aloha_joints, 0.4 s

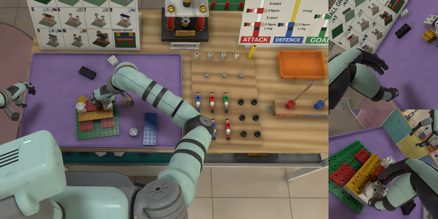R joints 54 33 -51 93 104 -79 -20, 442 -17 875, 1 1 -100, -12 99 1, 38, tips 12 13 105, 21 64 105, 5 64 106. L joints 26 67 -28 128 69 -79 62, 432 250 923, 0 -1 -100, -96 29 0, 39, tips 13 -14 104, 20 -65 105, 5 -65 105. Torso joints 271. Base. Camera 19 -237 1949, 35 0 -94, 1 -100 0
[0.446, 1.169, -0.491, 2.230, 1.201, -1.380, 1.084, 0.49, 0.013, -0.014, 0.104, 0.020, -0.065, 0.105, 0.005, -0.065, 0.105, 0.936, 0.582, -0.893, 1.616, 1.817, -1.379, -0.353, 0.48, 0.012, 0.013, 0.105, 0.021, 0.064, 0.105, 0.005, 0.064, 0.106, 0.271, 0.000, 0.000, 0.000]

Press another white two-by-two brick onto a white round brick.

[0.446, 1.169, -0.491, 2.230, 1.201, -1.380, 1.083, 0.48, 0.013, -0.014, 0.104, 0.020, -0.066, 0.105, 0.005, -0.066, 0.105, 0.960, 0.599, -0.889, 1.640, 1.843, -1.395, -0.321, 0.49, 0.012, 0.013, 0.105, 0.020, 0.065, 0.105, 0.006, 0.065, 0.106, 0.271, 0.000, 0.000, 0.000]
